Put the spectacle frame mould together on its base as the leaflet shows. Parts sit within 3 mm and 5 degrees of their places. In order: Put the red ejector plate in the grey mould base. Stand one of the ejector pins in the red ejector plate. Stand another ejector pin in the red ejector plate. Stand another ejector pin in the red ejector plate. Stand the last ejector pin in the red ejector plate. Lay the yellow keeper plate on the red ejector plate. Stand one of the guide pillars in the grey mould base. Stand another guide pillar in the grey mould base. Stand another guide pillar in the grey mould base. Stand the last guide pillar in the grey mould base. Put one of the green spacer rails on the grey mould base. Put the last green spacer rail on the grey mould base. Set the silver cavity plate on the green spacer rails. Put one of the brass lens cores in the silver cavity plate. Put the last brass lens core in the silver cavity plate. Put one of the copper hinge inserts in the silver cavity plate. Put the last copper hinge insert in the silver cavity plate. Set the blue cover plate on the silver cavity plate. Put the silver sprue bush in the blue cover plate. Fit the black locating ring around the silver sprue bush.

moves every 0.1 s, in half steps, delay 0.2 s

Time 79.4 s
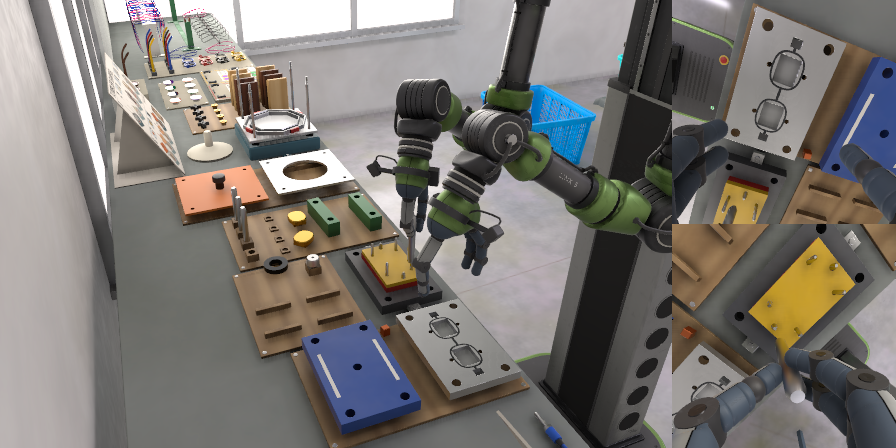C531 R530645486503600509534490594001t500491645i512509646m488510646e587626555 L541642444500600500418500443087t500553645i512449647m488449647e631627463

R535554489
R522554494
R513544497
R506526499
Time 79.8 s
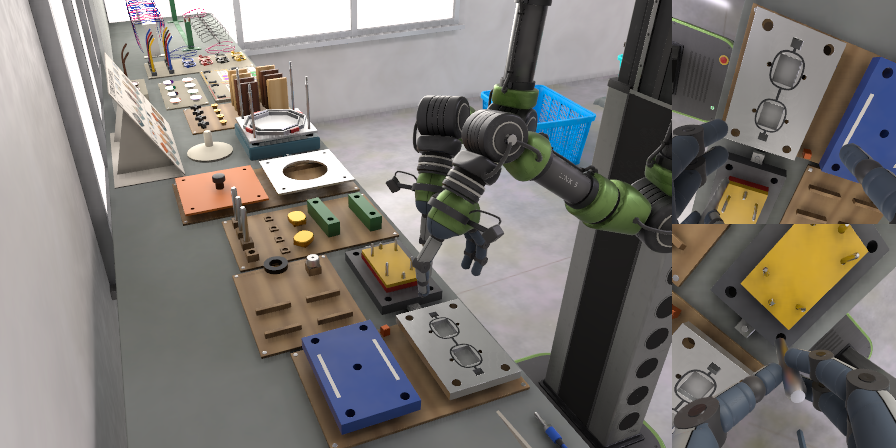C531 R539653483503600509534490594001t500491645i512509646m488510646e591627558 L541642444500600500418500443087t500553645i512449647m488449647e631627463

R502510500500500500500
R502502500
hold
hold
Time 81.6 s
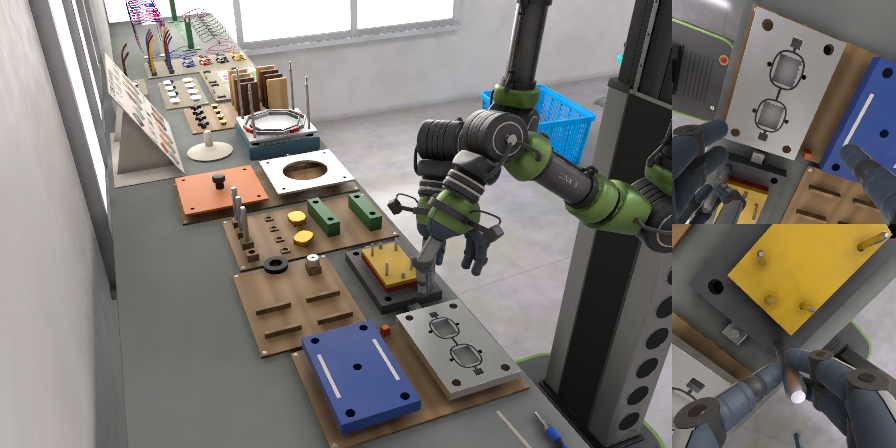C531 R540663483505599512533487593001t500491645i512509646m488510646e593627560 L541642444500600500418500443087t500553645i512449647m488449647e631627463

hold
R502500502
hold
hold
Rt500507497i500494498
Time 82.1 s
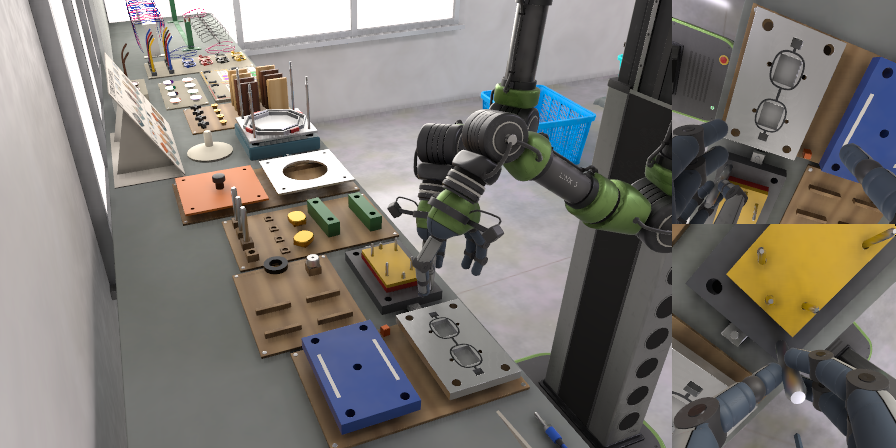C531 R540664482505599512533487593001t500491645i512509646m488510646e593627560 L541642444500600500418500443087t500553645i512449647m488449647e631627463

R502500500500502500500t500501499i500499499m500499499
Rt500494500i500506500m500505500
R502498500500500500500t500491500i500508500m500507500
R502488502t500491501i500508501m500507501
R502474502t500495500i500505500
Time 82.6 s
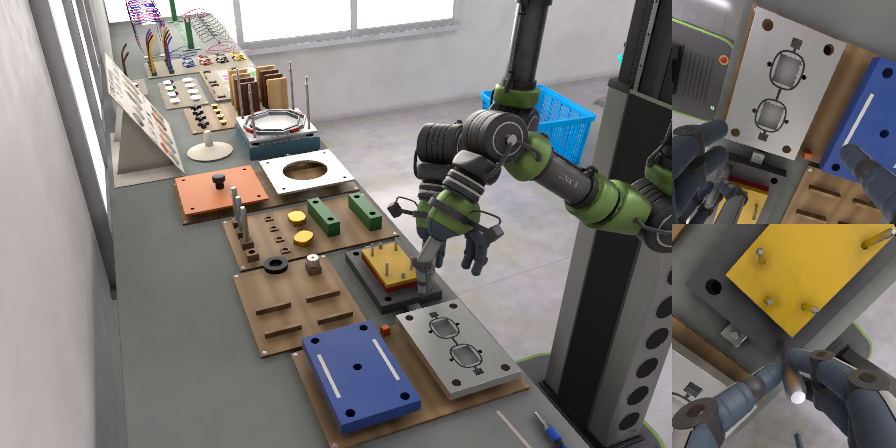C531 R540664483505599512534487593004t500489645i512510646m488511646e593627560 L541642444500600500418500443087t500553645i512449647m488449647e631627463

R500452502t500498500i500502500m500501500
R500436502
R491434504
R479444512
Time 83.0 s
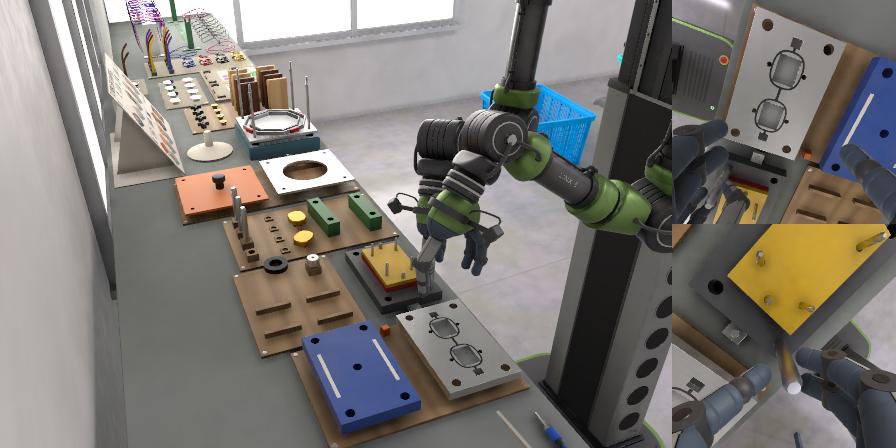C531 R540662483505599512534487593019t500482645i512517647m488518647e593627559 L541642444500600500418500443087t500553645i512449647m488449647e631627463

R452462525
R424476540
R398488550500500502500
R380494559
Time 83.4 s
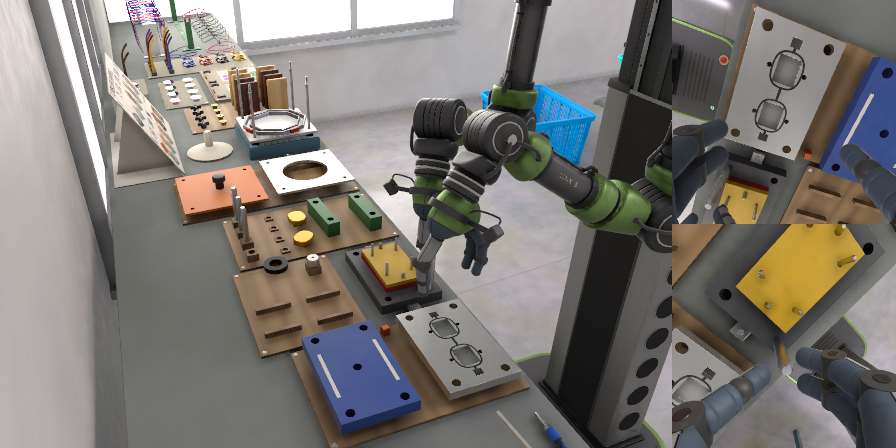C531 R538653483505599512534487593019t500481645i512518647m488517646e590626557 L541642444500600500418500443087t500553645i512449647m488449647e631627463

R373498564498500502500
R368498565
R368498567
R368498567
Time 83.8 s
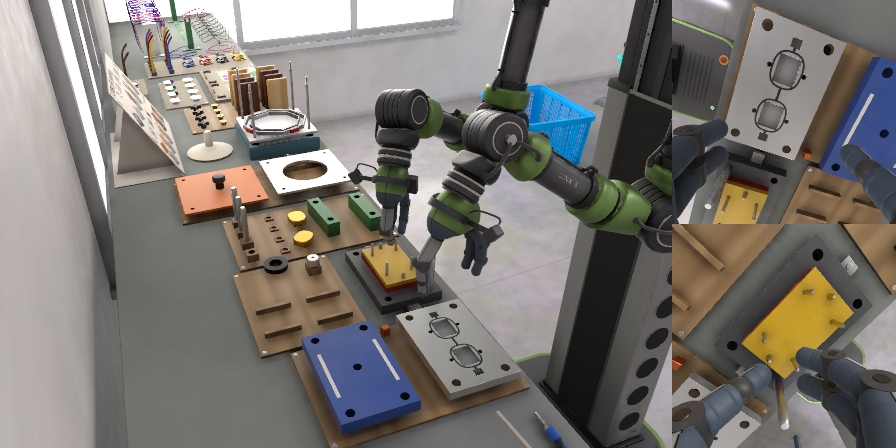C531 R522651491504599512534487593019t500481645i512518646m488517646e584625555 L541642444500600500418500443087t500553645i512449647m488449647e631627463

R368498567500500502500
R370498565
R368498565
R368498565
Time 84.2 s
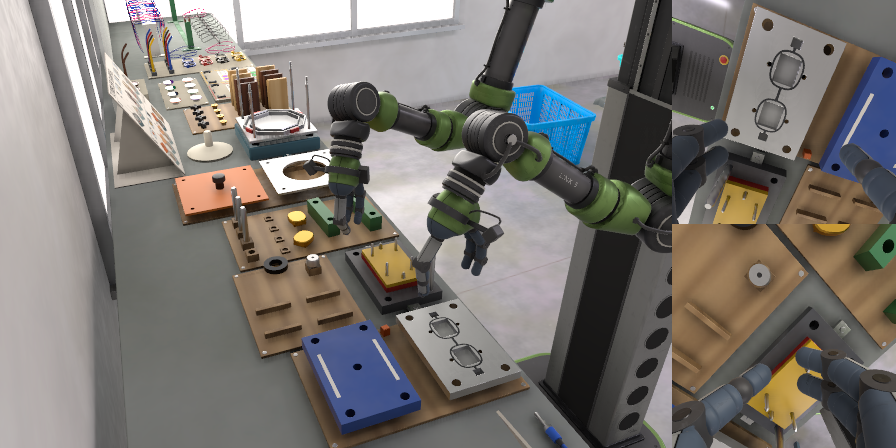C531 R499651502505599511534488593019t500481645i512518646m488517646e573623553 L541642444500600500418500443087t500553645i512449647m488449647e631627463

R368498565498500502500
R370498565
R370496567
R370496565
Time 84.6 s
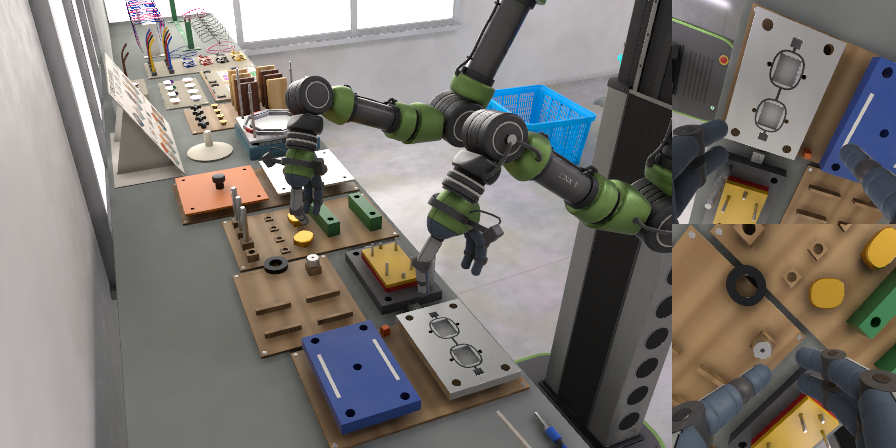C531 R478651512505599511534488593019t500481645i512518646m488517646e559617552 L541642444500600500418500443087t500553645i512449647m488449647e631627463

R377496562499500504500
R386498556
R411498547
R434496533
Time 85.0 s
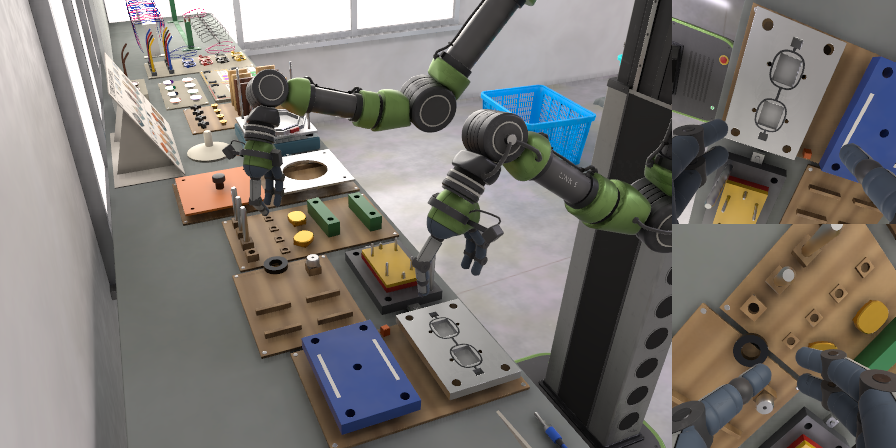C531 R459651521505599510534489594019t500481645i512518646m488517646e543608554 L541642444500600500418500443087t500553645i512449647m488449647e631627463

R463496521
hold
hold
hold
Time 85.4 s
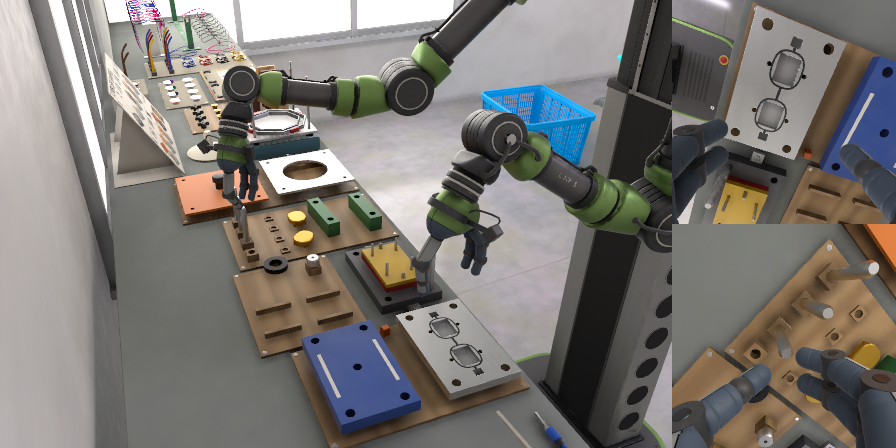C531 R444651529504599510534490594019t500481645i512518647m488517646e533600556 L541642444500600500418500443087t500553645i512449647m488449647e631627463

R502498500
hold
R502506500
R502520500
R502538498
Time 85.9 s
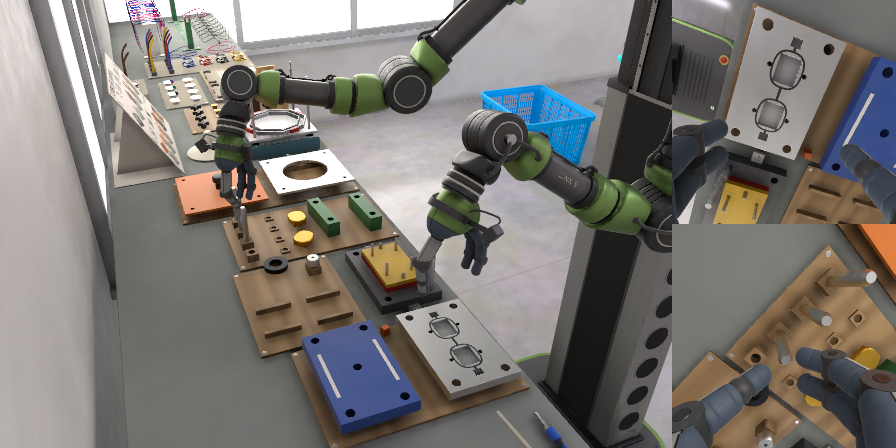C531 R443651529503599510534490594019t500481645i512518646m488517646e533599556 L541642444500600500418500443087t500553645i512449647m488449647e631627463

R502556498
R502558498498500500500
R502552500
R502536500
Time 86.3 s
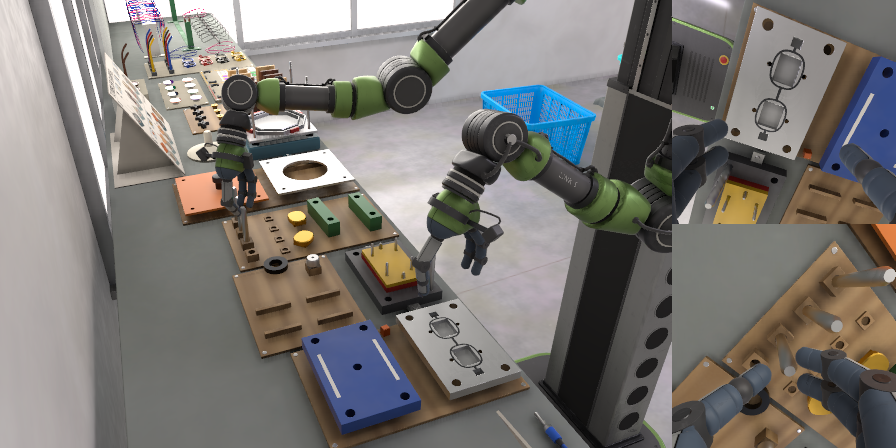C531 R443657529503599510534490594019t500481645i512518646m488517646e533600556 L541642444500600500418500443087t500553645i512449647m488449647e631627463

R502520500
hold
hold
hold
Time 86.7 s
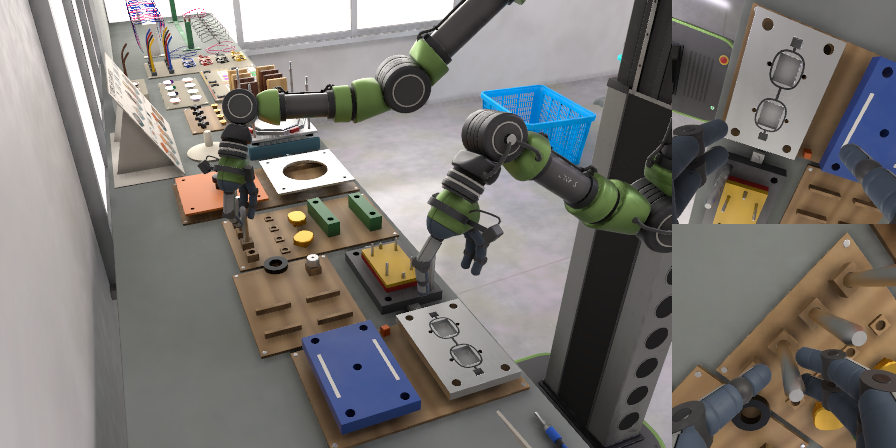C531 R443663529504600509534490594019t500481645i512518647m488517646e532599556 L541642444500600500418500443087t500553645i512449647m488449647e631627463

Rt500503500i500496500m500496500
Rt500504500i500495500
Rt500504500i500495500m500495500
Rt500504500i500495500m500495500
Rt500504500i500495500m500495500
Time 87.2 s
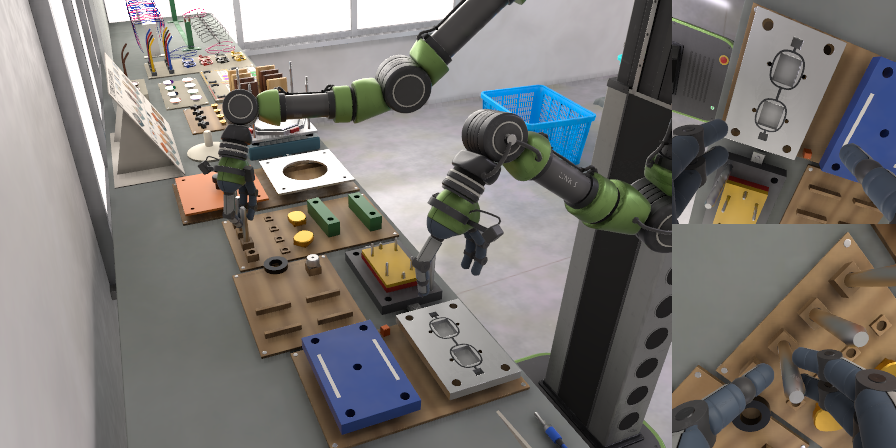C531 R443663529503600509534491594013t500484645i512514647m488514646e532599556 L541642444500600500418500443087t500553645i512449647m488449647e631627463

Rt500504500i500495500m500495500
Rt500502500i500495500m500495500
Rt500502499i500498499m500499499
Rt500505498i500496498m500497498
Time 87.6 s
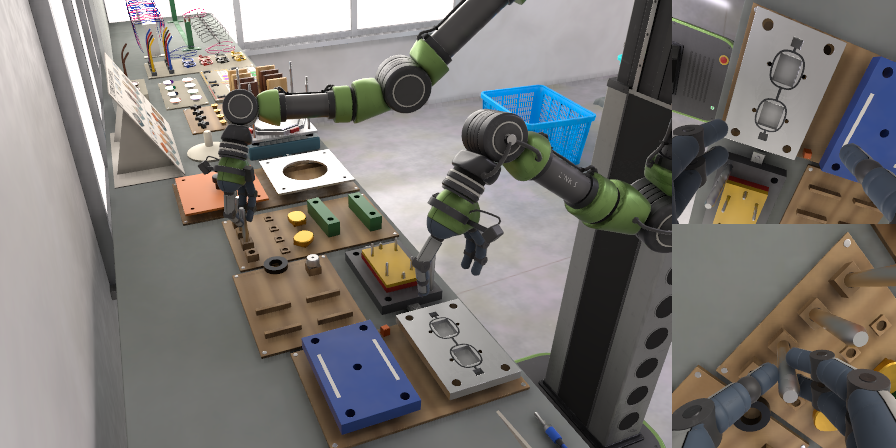C531 R443663529503600509534491594005t500488646i512510647m488510647e532599556 L541642444500600500418500443087t500553645i512449647m488449647e631627463

Rt500509496i500494497m500495497
R502496500
R502488500i500493497m500495498
R502478500
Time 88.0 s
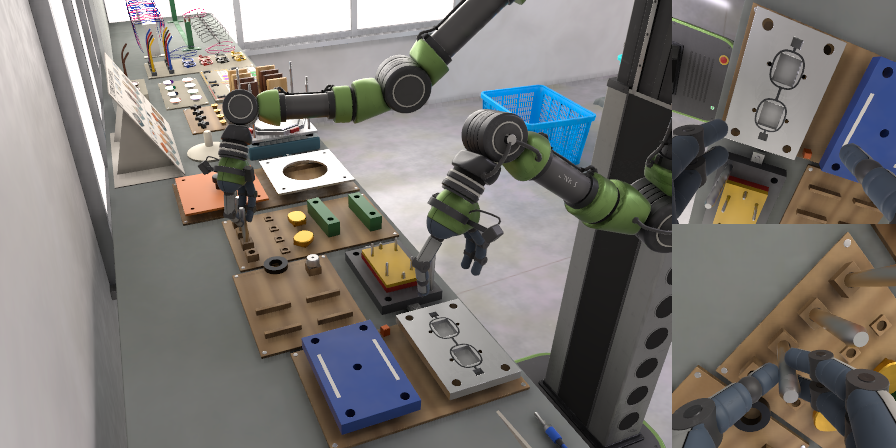C531 R443663529504600509534490594003t500488645i512509647m488509646e532599556 L541642444500600500418500443087t500553645i512449647m488449647e631627463

R502468500
R504464499
R509460496
R517456489
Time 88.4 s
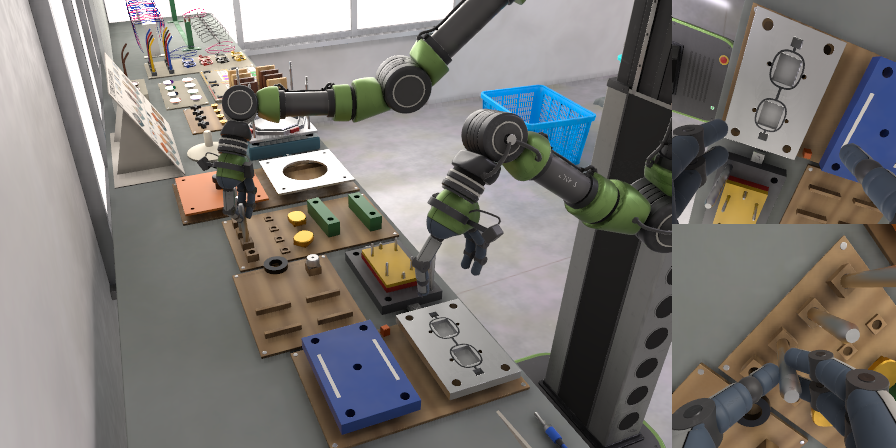C531 R443660529503600509534491594002t500489645i512509647m488508646e532599556 L541642444500600500418500443087t500553645i512449647m488449647e631627463

R533458478
R550462465
R574472450
R593482437
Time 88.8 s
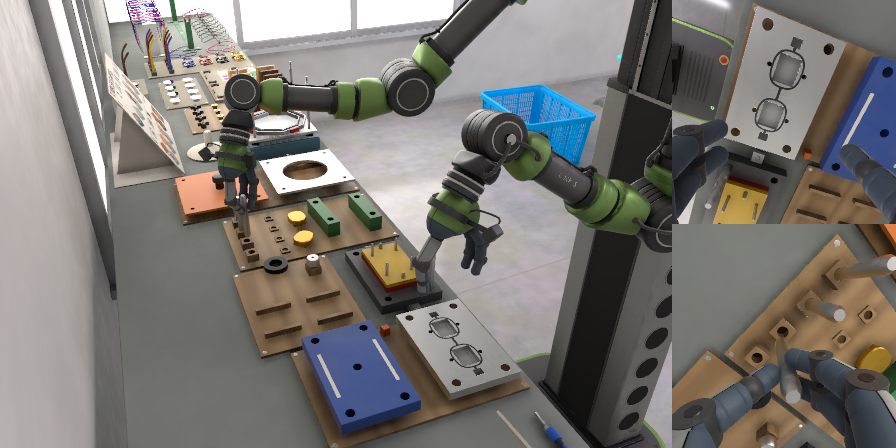C531 R445655528503600509534491594002t500489645i512509647m488508646e534601556 L541642444500600500418500443087t500553645i512449647m488449647e631627463

R607488426
R615494419
R619496418
R621496417
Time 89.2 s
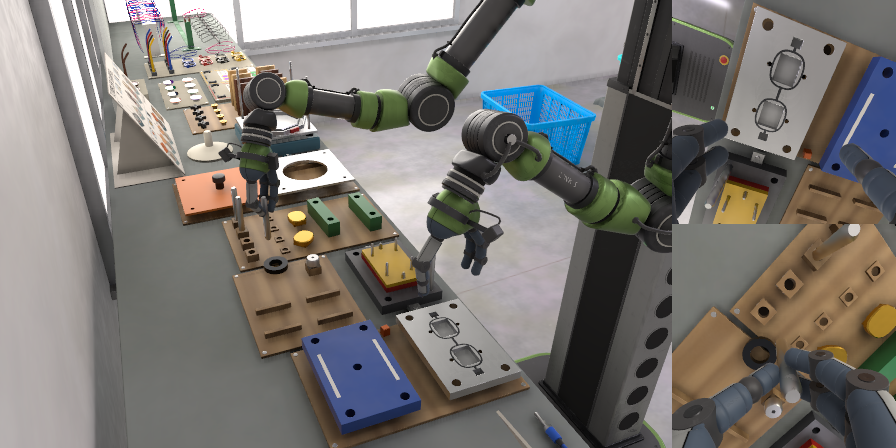C531 R459651518503600509534491594002t500489645i512509647m488508646e544609553 L541642444500600500418500443087t500553645i512449647m488449647e631627463

R621496417
R621496417
R619498418
R619498418
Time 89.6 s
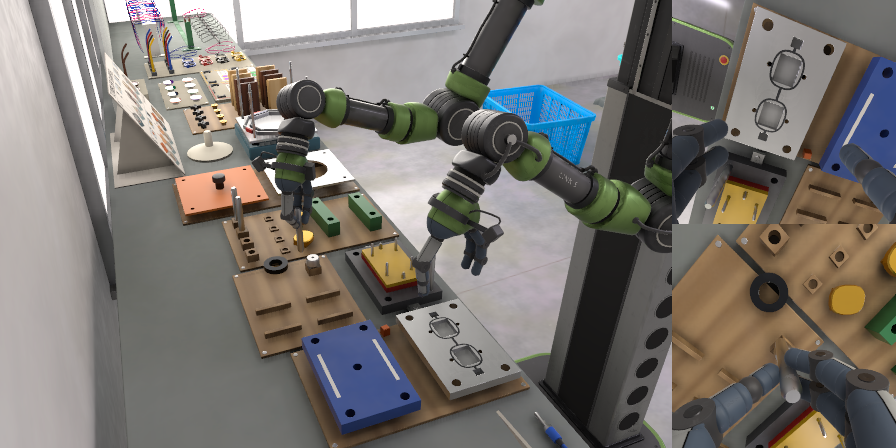C531 R476651506503600509534491594002t500489645i512509647m488508646e557616550 L541642444500600500418500443087t500553645i512449647m488449647e631627463

R619498418502498500500
R621498417
R619500420
R614504423
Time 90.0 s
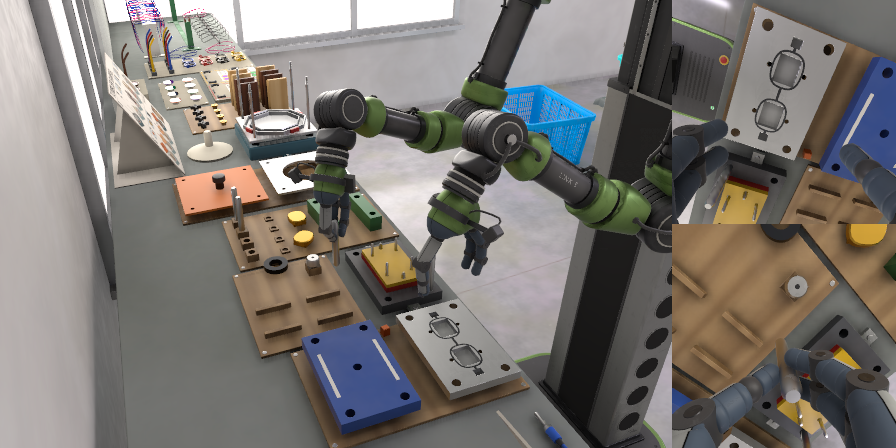C531 R496651491503600510533490594002t500489645i512509647m488508646e568620548 L541642444500600500418500443087t500553645i512449647m488449647e631627463

R600512433
R581522445
R557530463
R535534479
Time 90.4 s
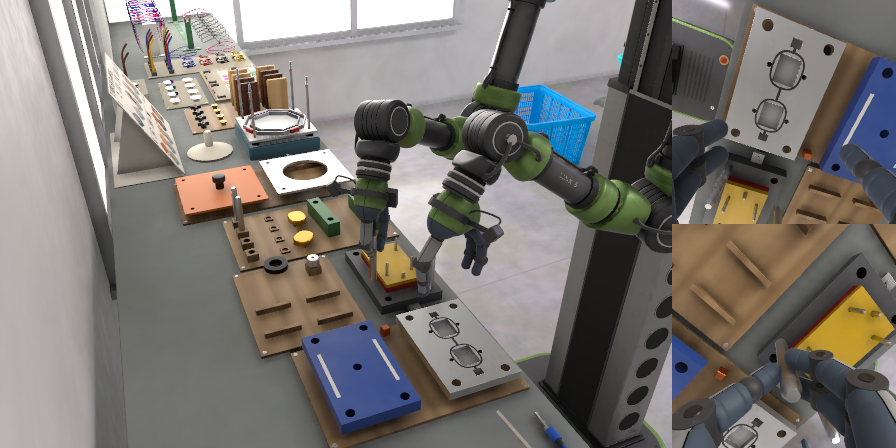C531 R514652479502599510533490594002t500489645i512509647m488508646e576622547 L541642444500600500418500443087t500553645i512449647m488449647e631627463

R517526489
hold
hold
hold
